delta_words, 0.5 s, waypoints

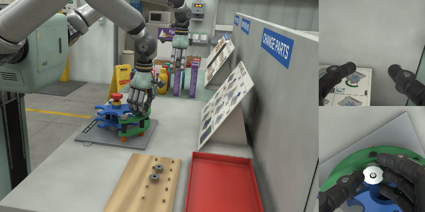R -39 378 1009, 0 100 1, -60 1 -80, 22, tips 0 -19 144, 23 15 145, 0 21 147, -23 16 145. L 107 281 1349, 0 100 -1, 16 1 99, 41, tips 0 30 145, 23 -102 129, 0 -28 146, -23 -100 131. Base. Camera 495, 2 34 94, 100 -6 0

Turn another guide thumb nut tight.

R near 1 cw 67 close 14t500505499i500500500m500493498r500500500 L near 1 tipaway 1 open 1t500499500i500501500m500500500r500497497 B500500500
